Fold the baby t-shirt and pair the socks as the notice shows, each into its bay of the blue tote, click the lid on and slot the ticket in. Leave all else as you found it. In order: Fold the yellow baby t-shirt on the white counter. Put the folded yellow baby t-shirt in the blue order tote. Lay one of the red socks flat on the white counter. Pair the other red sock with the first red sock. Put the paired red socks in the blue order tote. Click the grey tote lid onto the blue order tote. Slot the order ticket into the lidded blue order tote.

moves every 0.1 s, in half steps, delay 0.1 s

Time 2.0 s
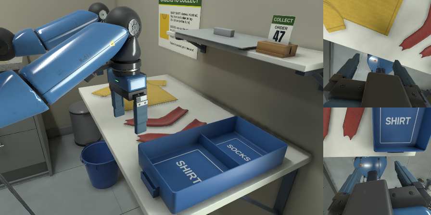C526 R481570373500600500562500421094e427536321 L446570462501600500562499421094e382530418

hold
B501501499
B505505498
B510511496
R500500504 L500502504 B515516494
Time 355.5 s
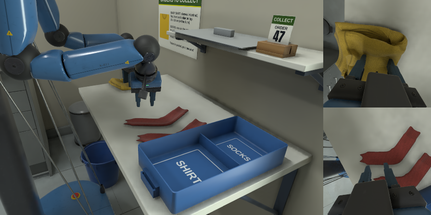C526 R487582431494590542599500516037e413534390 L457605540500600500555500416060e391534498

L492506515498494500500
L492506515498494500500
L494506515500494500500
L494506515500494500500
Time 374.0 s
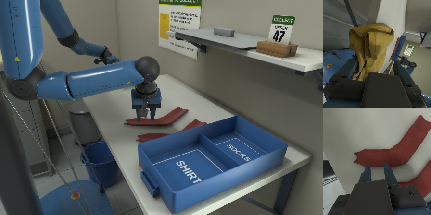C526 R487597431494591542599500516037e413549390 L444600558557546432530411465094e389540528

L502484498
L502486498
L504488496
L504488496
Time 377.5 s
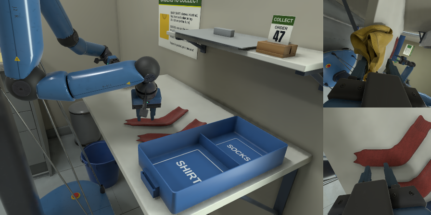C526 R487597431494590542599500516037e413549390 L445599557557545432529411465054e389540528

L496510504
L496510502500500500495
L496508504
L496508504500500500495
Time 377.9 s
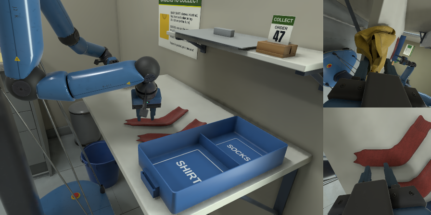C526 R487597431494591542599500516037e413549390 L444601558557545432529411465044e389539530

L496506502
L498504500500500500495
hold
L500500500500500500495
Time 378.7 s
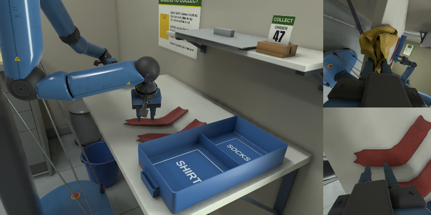C526 R487597431494591542599500516037e413549390 L443603559557545432529411465024e389538532

hold
L500500500500500500495
hold
L500498500500500500496
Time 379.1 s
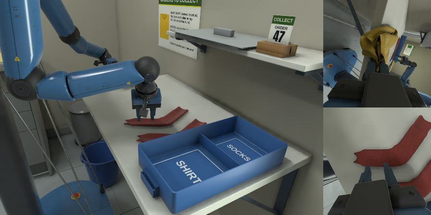C526 R487597431494591542599500516037e413549390 L443603559557545432529411466014e389538532

hold
L500500500500500500497
hold
L500500500500500500497
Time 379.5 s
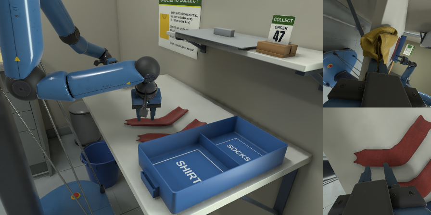C526 R487597431494591542599500516037e413549390 L443603559557545432529411466008e389538532

hold
hold
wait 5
L502496498504500502500
L502492498507500505500
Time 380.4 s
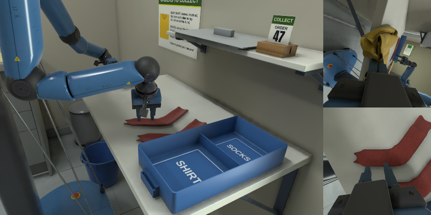C526 R487597431494591542599500516037e413549390 L443603559557545432529411466007e389538532

L502490498507500507500
L502488498509500507500
L502488496509500507500
L504486496509500507500
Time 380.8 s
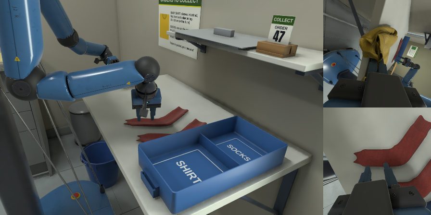C526 R487597431494591542599500516037e413549390 L444601559555552434533414460007e389541527

L505486493511500509500
L505486493511500511500
L505486493513500511500
L507486493516500512500
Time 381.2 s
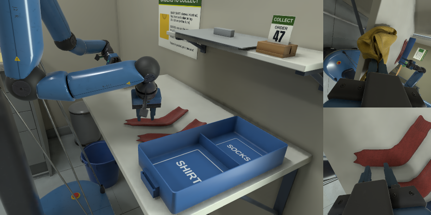C526 R487597431494591542599500516037e413549390 L445598557551561439539420454007e388543520

L507486491516500512500
L507486491516500514500
L509488491516500514500
L509488489516500512500
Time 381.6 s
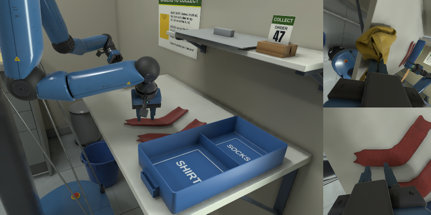C526 R487597431494591542599500516037e413549390 L446595556545572447546431445007e388546514

L509488489516500512500
L509490489516500512500
L511490489514500513500
L509492489511500511500
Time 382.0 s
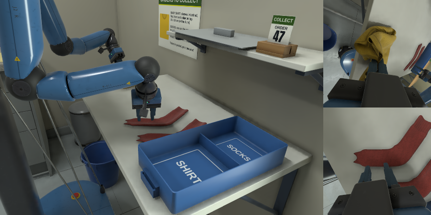C526 R487597431494591542599500516037e413549390 L448593553537582457552443437007e388547509

L507492491511500509500
L507494491509500507500
L504496496505500506500
L502498498502500502500
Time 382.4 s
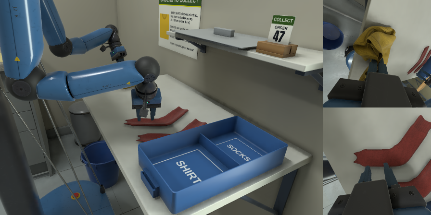C526 R487597431494591542599500516037e413549390 L450591551531588464556452433007e388548506

hold
hold
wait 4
R500498500
R500490500e500492500 L500490500e500492500
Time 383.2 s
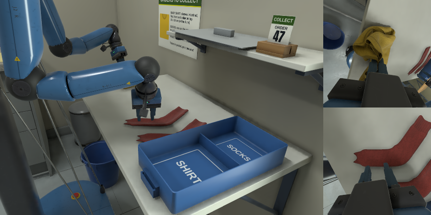C526 R487597431494590542599500516037e413549390 L450591551530588464557453432007e388548506

R500476500e500476500 L500476500e500476500
R500462498e500462500 L500462500e500462500
R498450498e502458500 L498450500e500458500
R498448500e502460500 L498448500e500458502
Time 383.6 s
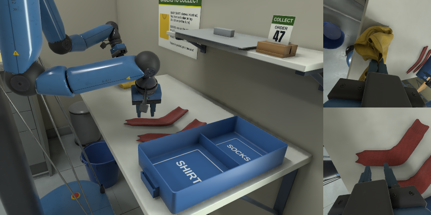C526 R487592431494591542599500516037e413544390 L450586551530588464557453432007e388543506

R500454500e502460500 L500454500e500460502
R500460500e502460500 L500460500e500460500
R500462500e500460500 L500462500e500460500
R500462500e500460500 L500462500e500460500
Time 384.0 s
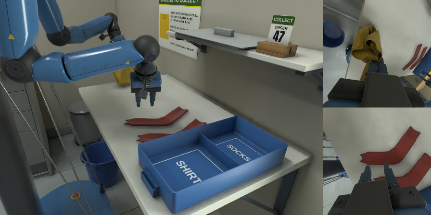C526 R487581431494591542599500516037e413535390 L450576551530588464557453432007e388534506

R500462500e502460500 L500462500e500460500
R500470500e500460500 L500468500e500460500
R500484500e500472500 L500482500e500472500
hold
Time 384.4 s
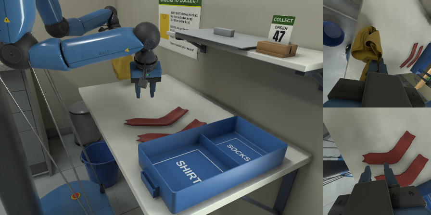C526 R487574431494590542599500516037e413527390 L450568551530588464557453432007e388525506

hold
hold
hold
hold
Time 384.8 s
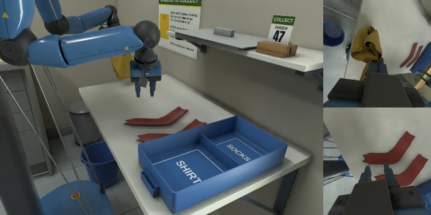C526 R487573431494591542599500516037e413525390 L450567551530588464557453432007e388524506

hold
hold
L503496492504506500500
L506494483506510499500
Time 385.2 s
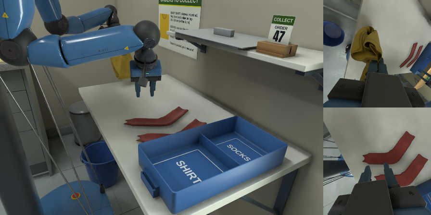C526 R487573431494591542599500516037e413525390 L450567551530588464557453432007e388524506

L508492479506512499500
L509492477506512499500
L509492475508514501500
L509492475510516501500
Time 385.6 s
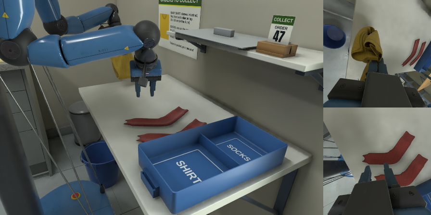C526 R487573431494591542599500516037e413525390 L452566547528590466551456426007e388524503

L511490475510516499500
L511490473508516499500
L511490471508518499500
L512490468510518499500
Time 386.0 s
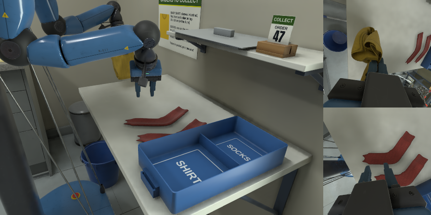C526 R487573431494591542599500516037e413525390 L454564541524592470541462417007e387525500

L514490468510518499500
L514492468510518501500
L512492466512520501500
L512490466512520499500
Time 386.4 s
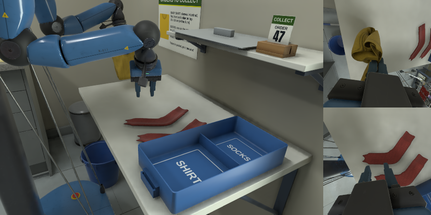C526 R487573431494591542599500516037e413525390 L457562534520594474529469410007e387525498

L514490466512520499500
L516490464512522499500
L516490462512522501500
L516490462512522501500
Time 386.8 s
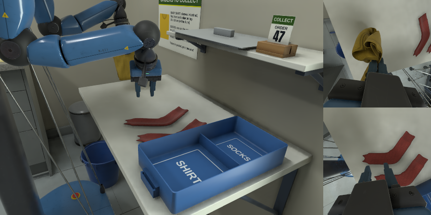C526 R487573431494591542599500516037e413525390 L460560526517596480514478403007e386526495

L516492462512522499500
L516492462512522499500
L516492462512522499500
L518490462512522499500
